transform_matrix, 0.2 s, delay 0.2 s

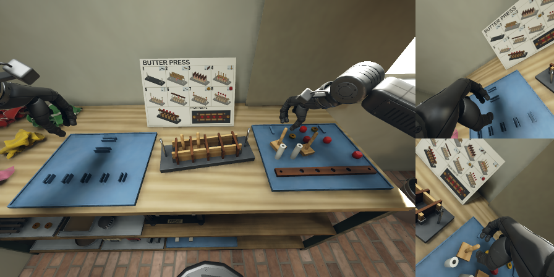R 601 -231 140, -1 0 -100, 94 35 0, 28, tips 15 25 124, 24 68 126, 7 69 125, -10 40 66, -21 39 60. L 417 415 238, 0 0 -100, -97 -26 0, 26, tips 15 -26 124, 24 -67 126, 7 -68 125, -10 -40 66, -21 -39 60. Base. Head 6 37. Camera 153 9 498, 69 8 -71, 10 -99 -1
right matrix: -0.347 0.938 -0.005 0.601 0.938 0.347 0.001 -0.231 0.003 -0.005 -1.000 0.140; gripper: 0.028; thumb: 0.015 0.025 0.124; index: 0.024 0.068 0.126; middle: 0.007 0.069 0.125; ring: -0.010 0.040 0.066; little: -0.021 0.039 0.060
left matrix: 0.257 -0.967 -0.001 0.417 -0.967 -0.257 0.001 0.415 -0.001 0.001 -1.000 0.238; gripper: 0.026; thumb: 0.015 -0.026 0.124; index: 0.024 -0.067 0.126; middle: 0.007 -0.068 0.125; ring: -0.010 -0.040 0.066; little: -0.021 -0.039 0.060
base: 0.000 0.000 0.000
head: 0.100 0.648

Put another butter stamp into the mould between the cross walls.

right matrix: -0.347 0.938 -0.005 0.601 0.938 0.347 0.001 -0.230 0.003 -0.005 -1.000 0.110; index: 0.024 0.069 0.126
left matrix: 0.256 -0.967 -0.001 0.417 -0.967 -0.256 0.000 0.415 0.000 0.001 -1.000 0.238; thumb: 0.015 -0.025 0.124; index: 0.024 -0.067 0.125; little: -0.021 -0.039 0.059
